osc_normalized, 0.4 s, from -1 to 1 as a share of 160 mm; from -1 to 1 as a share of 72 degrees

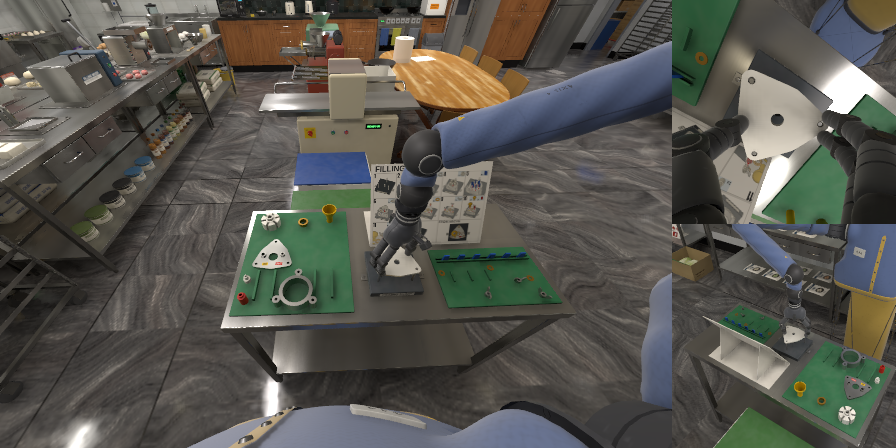R 553 -200 111, -1 0 -100, -50 87 0, 94, tips 0 -58 177, 15 59 178, -15 58 178. Base. Camera 136 -9 722, 68 -2 -73, -3 -100 0

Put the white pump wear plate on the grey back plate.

[0.002, -0.001, -0.094, 0.000, 0.000, 0.000, -0.05, 0.000, 0.000, 0.000, 0.000, 0.000, 0.000, 0.000, 0.000, 0.000, 0.000, 0.000, 0.000]
